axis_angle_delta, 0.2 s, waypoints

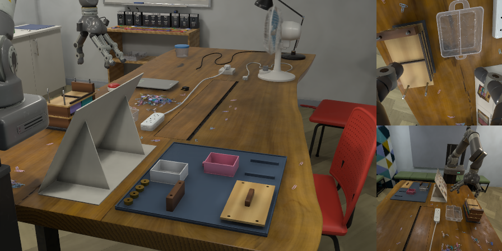R 695 88 253, -1 -1 -100, -23 -97 1, 115, tips 0 -70 176, 30 125 157, 0 68 178, -30 125 157. Base. Camera -765 -787 609, 89 30 -35, 32 -95 0

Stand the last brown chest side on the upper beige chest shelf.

position: -3.0 -4.0 1.9; rotation: 0.01 0.00 -1.00 5.5; gripper: 11.6; thumb: 0.0 -0.1 0.0; index: 0.0 -0.1 0.1; middle: 0.0 0.1 0.0; ring: 0.0 -0.1 0.0
base: 0.0 0.0 0.0
